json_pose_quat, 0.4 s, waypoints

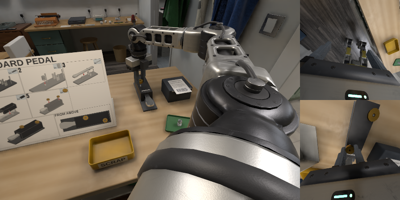R 401 -553 95, 0 0 -100, -32 -95 0, 25. L 367 168 315, 0 0 -100, 0 -100 0, 110. Base. Head -61 40. Camera 82 -75 452, 37 -67 -64, -87 -49 0
{"right": {"position": [0.401, -0.553, 0.095], "rotation": [0.000, -0.987, 0.162, -0.001], "gripper": 0.025}, "left": {"position": [0.367, 0.168, 0.315], "rotation": [0.000, -1.000, -0.001, 0.000], "gripper": 0.110}, "base": [0.000, 0.000, 0.000], "head": [-1.064, 0.697]}

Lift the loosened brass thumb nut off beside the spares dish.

{"right": {"position": [0.373, -0.529, 0.138], "rotation": [0.001, -0.909, 0.416, -0.001], "gripper": 0.016}, "left": {"position": [0.368, 0.168, 0.315]}}
